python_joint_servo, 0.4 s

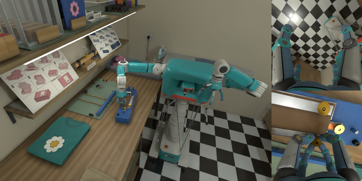R joints 24 88 -14 107 -90 96 -129, 384 -492 918, 1 0 -100, 90 -44 1, 16, tips 0 -15 123, 15 0 123, 0 14 123, -14 0 123. L joints 106 47 -52 94 -67 116 -11, 399 131 1164, 1 0 -100, 0 -100 0, 126, tips 0 73 123, 73 0 123, 0 -73 123, -73 0 123. Torso joints 385. Base. Camera 1323 -93 1773, -78 -23 -58, -31 95 4
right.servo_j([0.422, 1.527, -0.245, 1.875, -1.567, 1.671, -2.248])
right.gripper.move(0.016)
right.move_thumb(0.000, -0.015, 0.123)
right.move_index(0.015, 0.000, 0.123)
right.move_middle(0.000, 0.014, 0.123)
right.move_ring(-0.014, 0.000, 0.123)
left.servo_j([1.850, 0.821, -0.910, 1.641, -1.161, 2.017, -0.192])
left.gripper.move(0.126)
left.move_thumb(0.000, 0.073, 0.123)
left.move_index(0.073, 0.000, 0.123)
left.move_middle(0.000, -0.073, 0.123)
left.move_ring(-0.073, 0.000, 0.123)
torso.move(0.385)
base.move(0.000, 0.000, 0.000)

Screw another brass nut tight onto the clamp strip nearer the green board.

right.servo_j([0.431, 1.534, -0.241, 1.873, -1.557, 1.682, -2.249])
right.gripper.move(0.000)
right.move_thumb(0.001, -0.001, 0.115)
right.move_index(0.001, 0.001, 0.115)
right.move_middle(0.004, -0.007, 0.110)
right.move_ring(0.000, 0.001, 0.115)
